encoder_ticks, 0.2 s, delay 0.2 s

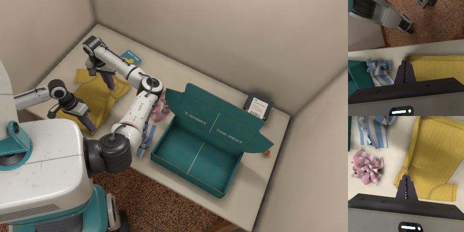R joints 67 33 -70 77 66 -103 69, 518 -256 84, -9 -17 -98, 47 86 -19, 3. L joints 59 1 -81 80 79 -77 33, 335 -143 35, -28 -33 -90, 59 69 -43, 3. Torso joints 406. Base. Camera -235 -266 1179, 44 -20 -88, -23 -97 11
2815,2422,1246,2928,2799,880,2830,3,2714,2063,1124,2959,2942,1172,2426,3,406,0,0,2048

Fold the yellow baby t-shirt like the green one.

2827,2327,1184,2831,2745,895,2714,0,2669,2105,1174,2924,3015,1198,2315,1,406,0,0,2048
